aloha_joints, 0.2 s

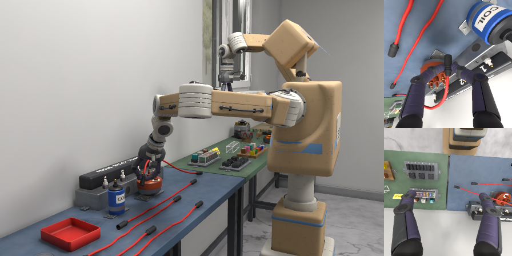R joints 152 7 -126 86 -73 62 68, 375 -164 341, 0 0 -100, 0 100 0, 126, tips 0 -74 146, 0 74 147. L joints 105 56 -108 102 -55 -7 -5, 506 333 106, 46 -17 -87, 70 67 24, 10, tips 0 13 145, 0 -13 146. Torso joints 503. Base. Camera -181 1325 465, 44 -89 -15, -90 -44 0
[1.828, 0.977, -1.888, 1.779, -0.961, -0.117, -0.079, 0.08, 0.000, 0.013, 0.145, 0.000, -0.013, 0.146, 2.654, 0.122, -2.206, 1.494, -1.277, 1.075, 1.178, 1.00, 0.000, -0.074, 0.146, 0.000, 0.074, 0.147, 0.503, 0.000, 0.000, 0.000]

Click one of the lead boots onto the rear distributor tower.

[1.785, 1.059, -1.849, 1.856, -0.856, -0.167, -0.005, 0.00, 0.000, -0.008, 0.135, 0.000, 0.019, 0.128, 2.654, 0.122, -2.207, 1.495, -1.276, 1.075, 1.178, 1.00, 0.000, -0.074, 0.146, 0.000, 0.074, 0.147, 0.503, 0.000, 0.000, 0.000]
